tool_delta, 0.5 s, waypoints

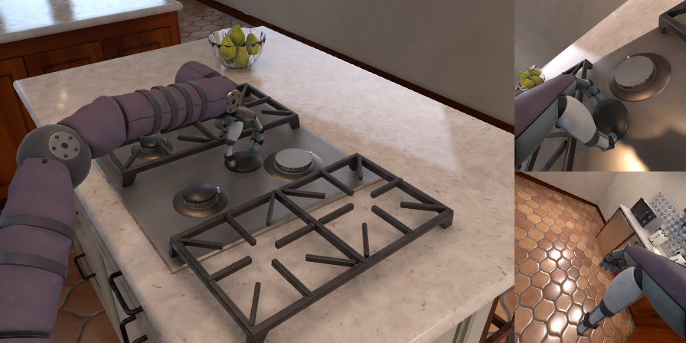R 159 407 8, 0 100 0, 98 0 -21, 114, tips 15 -24 137, 21 109 141, 4 109 141, -13 110 136, -28 111 118. L -50 611 998, 1 100 1, -59 1 -81, 69, tips 15 -2 140, 23 -87 140, 6 -86 140, -9 -33 65, -22 -33 58. Camera 635, -1 55 83, 100 2 0

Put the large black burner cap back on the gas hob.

R500500500500500500500 L500500497500500500489t499497500i500508500m500507501r500501505l500501505
